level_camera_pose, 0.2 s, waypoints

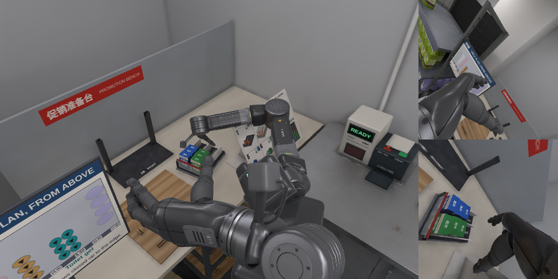R -69 903 1072, 42 86 28, -56 0 83, 96, tips 15 -12 123, 24 105 125, 6 106 126, -10 40 66, -21 39 59. L -76 331 310, -27 18 94, 95 -10 29, 96, tips 15 12 123, 21 -106 124, 4 -106 125, -13 -107 122, -28 -104 102. Base. Camera 1999, -4 65 76, 100 6 0
R483726518542586528444500583096t500500500i500500500m500500500r500500500l500500500 L481583328473518594595490529096t500500500i500500500m500500500r500500500l500500500 B500500500

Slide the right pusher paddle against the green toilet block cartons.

done
